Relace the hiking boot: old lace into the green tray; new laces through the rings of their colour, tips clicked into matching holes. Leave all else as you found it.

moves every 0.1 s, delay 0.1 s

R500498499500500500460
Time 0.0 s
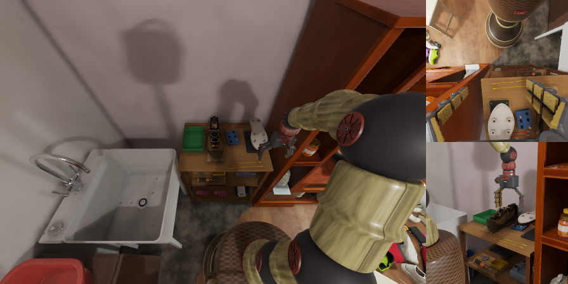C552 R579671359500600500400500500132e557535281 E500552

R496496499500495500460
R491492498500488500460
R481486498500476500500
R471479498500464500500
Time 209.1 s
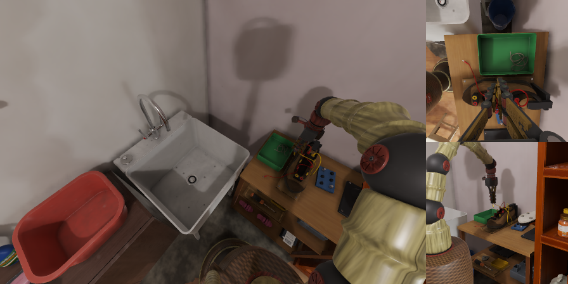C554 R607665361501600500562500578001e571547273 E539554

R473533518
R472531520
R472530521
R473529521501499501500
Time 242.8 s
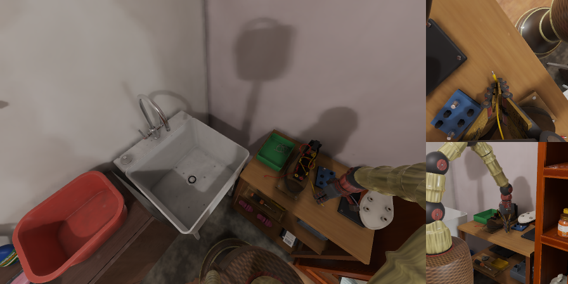C554 R635697307501600501403501478002e587549258 E539554

R514472507500528501500
R520478512500540501500
R524483514500548500500
R525484515500551500500
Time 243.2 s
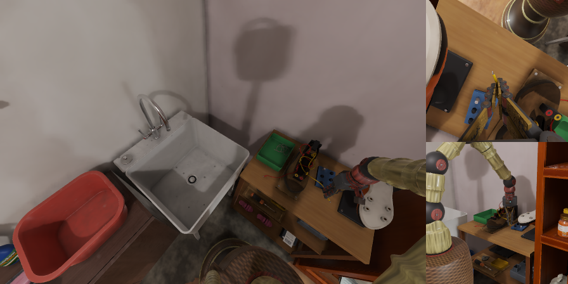C553 R642687311500600500403500522002e586546256 E539554

R524483514501552500500
R520484513501552500500
R513486512500552501500
R502489511499550503500
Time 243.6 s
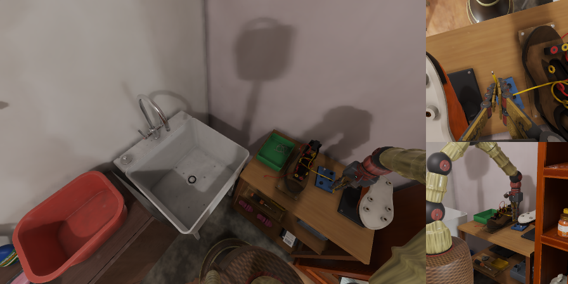C554 R651681317500600500443500582002e590548258 E539554

R491492510499549505500
R482495507500549507500
R479494506502549507500
R477495505503547507500
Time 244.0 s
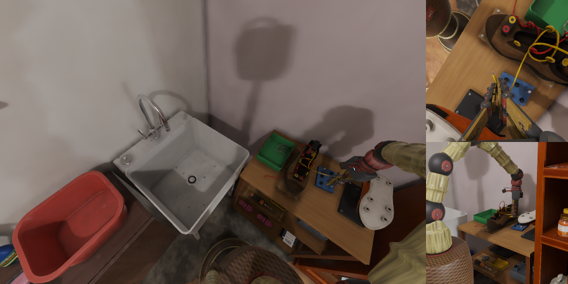C554 R647678321493600501511500599002e591549259 E539554

R477496505503545507500
R479499505503538505500
R481501505502530503500
R486503505501519502500
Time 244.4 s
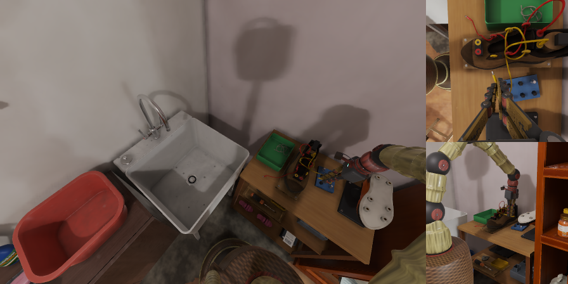C554 R639677323488599510561499579002e587546257 E539554

R491502504501511501500
R496500501
hold
hold
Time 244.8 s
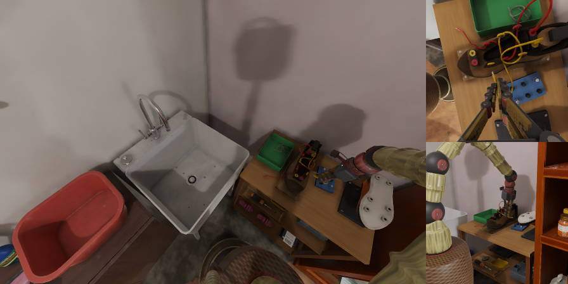C554 R635679325489599513575499566002e585545256 E539554

hold
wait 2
R499499499
R499501500500501499500
R498502501499501499500
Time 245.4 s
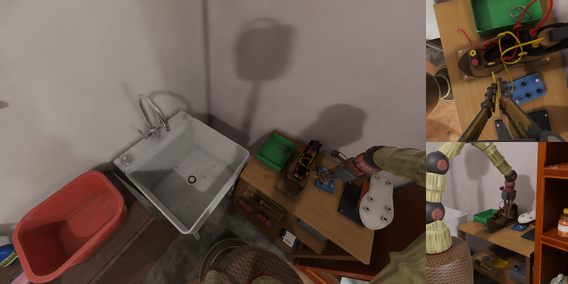C554 R634679325489599513575499566002e585545256 E539554

R497502501499501499500
R497503501499501499500
R497503501499501499500
R497503502498501499500
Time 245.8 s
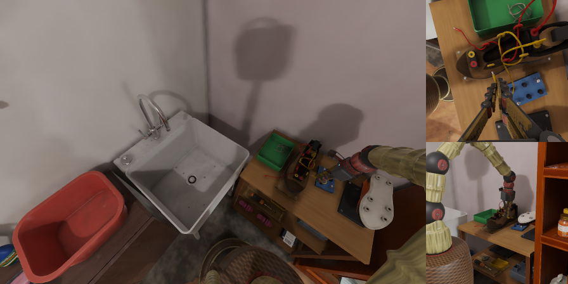C554 R634681326491599512576499565002e585546257 E539554

R498503502
R498503501499500499500
R497501501
R495499502500500499500
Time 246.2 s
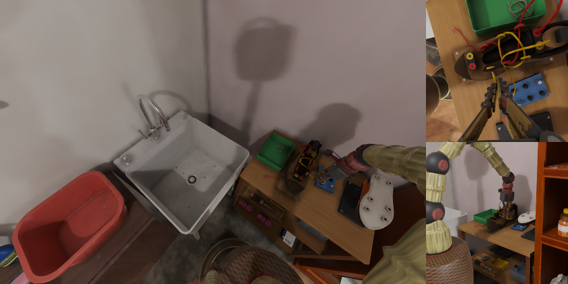C554 R633682327492599510577500564002e585547259 E539554

R495498502
R495497501
R495497501
R495497502
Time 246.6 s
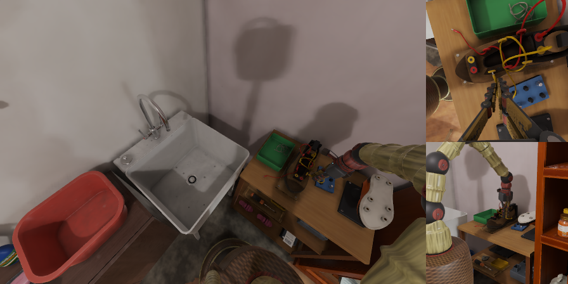C554 R631682328493599510577499564002e584546260 E539554

R495498502
R496498502
R496498501
R496497500502500502500
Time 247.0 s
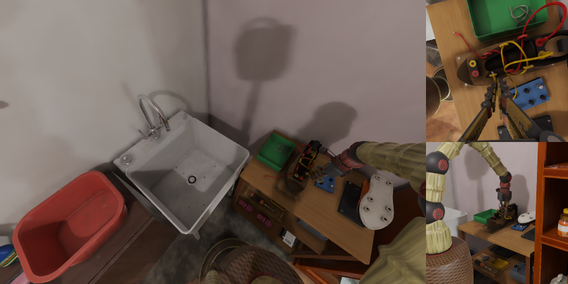C554 R629682330493599510577499564002e583546260 E539554

R498497499505500504500
R500497498507500506500
R501498498509500507500
R501498498509500508500
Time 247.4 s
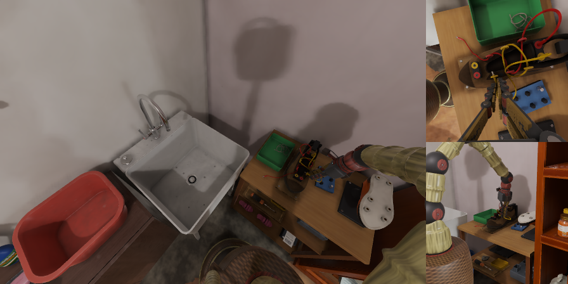C554 R628681330487598516577499564002e584546258 E539554

R501497497509500508500
R501497497510500508500
R501498497510500508500
R501498498509500508500
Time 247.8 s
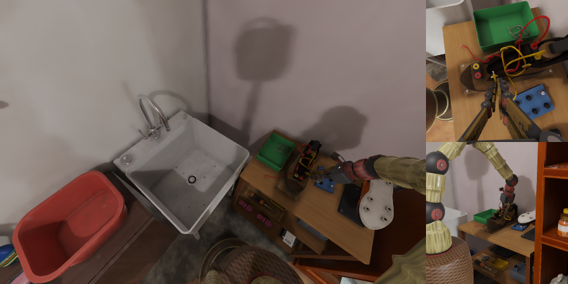C554 R628681329476593530577499564002e587547255 E539554

R501498498509500508500
R500499498509500508500
R500500498510500507500
R500499499510500507500
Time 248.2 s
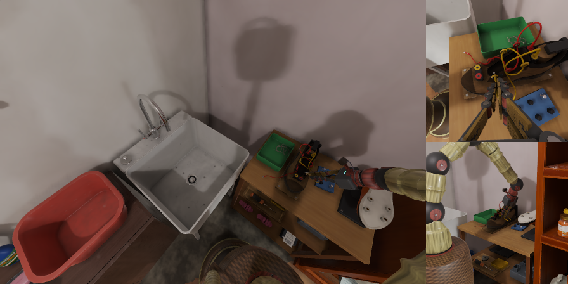C554 R628681329466585541577500564002e592549253 E539554

R499500499509500508500
R499500499509500508500
R499500499509500508500
R499500499510500508500
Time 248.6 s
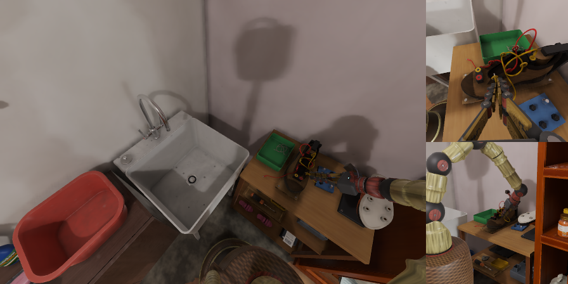C554 R628682329458574552577499564002e598553252 E539554

R497500500510500508500
R497500500509500507500
R497499501508500506500
R497499501506500505500
